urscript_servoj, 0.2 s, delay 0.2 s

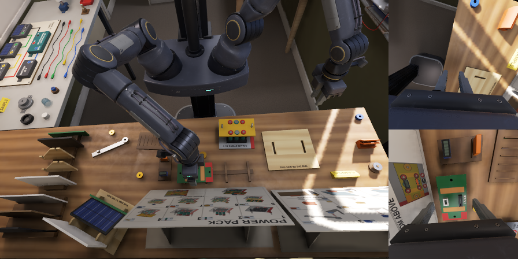R joints -4 64 27 79 -51 61 -37, 528 -11 899, 0 0 -100, -100 -1 0, 94. L joints 36 10 -5 114 -20 44 -109, 303 450 981, 0 0 -100, 99 17 0, 27. Torso joints 576. Base. Camera 787 77 1659, -49 -10 -87, 0 99 -11
servoj([-0.0766, 1.1145, 0.4759, 1.3719, -0.8980, 1.0628, -0.6530]) # right
rq_move(36) # right
servoj([0.6260, 0.1700, -0.0936, 1.9919, -0.3489, 0.7730, -1.8943]) # left
rq_move(193) # left
set_torso([0.576])
set_base([0.000, 0.000, 0.0000])

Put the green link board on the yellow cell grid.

servoj([-0.0747, 1.1586, 0.4508, 1.3658, -0.9196, 1.0176, -0.6436]) # right
